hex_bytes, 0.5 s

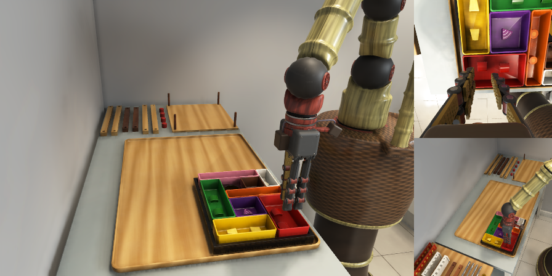R 202 414 632, 0 100 -1, -19 1 98, 30. Base. Camera 1379, 1 39 92, 100 -3 0

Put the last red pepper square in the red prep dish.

A3DAD53777FB8047FD564800800800
